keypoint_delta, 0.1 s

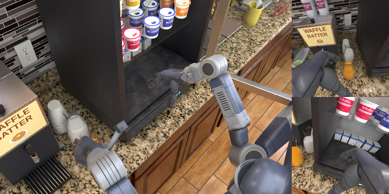R 78 772 650, -29 94 -19, -66 -5 75, 96, tips 15 -12 123, 21 106 124, 4 106 125, -13 107 122, -28 104 102. L -123 759 420, 22 88 43, 89 0 -46, 96, tips 15 12 123, 21 -106 124, 4 -106 125, -13 -107 122, -28 -104 102. Camera 1051, 2 77 64, 100 -2 0

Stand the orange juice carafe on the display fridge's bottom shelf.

R491524471468486480477485488 L484527481506482538498481521
